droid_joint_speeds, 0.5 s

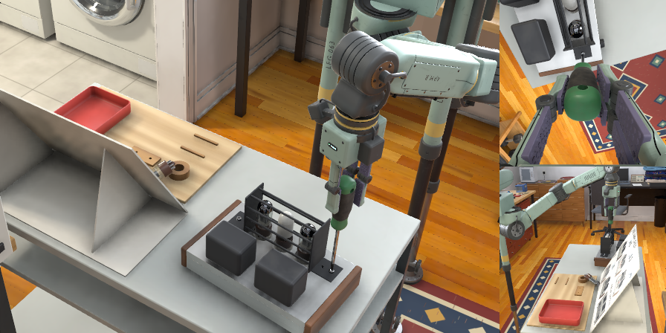R joints -52 112 71 71 74 114 86, 763 122 228, 0 0 -100, -92 38 0, 31. Torso joints 607. Base. Camera 1631 356 1037, -69 -32 -65, -45 89 4

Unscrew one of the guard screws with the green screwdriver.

[0.00, -0.04, -0.05, 0.02, 0.04, 0.03, 0.67, 0.84, 0.000, 0.000, 0.000, 0.000]
